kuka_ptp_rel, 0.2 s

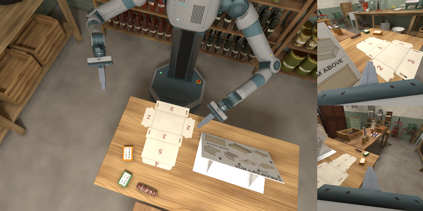R joints 13 57 -6 124 -126 57 17, 636 -361 285, 79 32 -52, 35 -93 -5, 0. L joints 19 48 -38 107 -124 33 -8, 638 216 85, 63 -56 -54, -66 -75 1, 0. Torso joints 800. Base. Camera 1125 65 1305, -41 -9 -91, -26 97 2

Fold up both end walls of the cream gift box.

R: PTP_REL {A1 0.82, A2 -3.63, A3 -4.39, A4 -1.93, A5 -1.57, A6 -1.31, A7 -3.48}
R: GRIP(0.1)
L: PTP_REL {A1 -0.86, A2 -2.01, A3 -1.57, A4 -4.41, A5 -0.01, A6 -3.14, A7 -3.27}
L: GRIP(0.4)
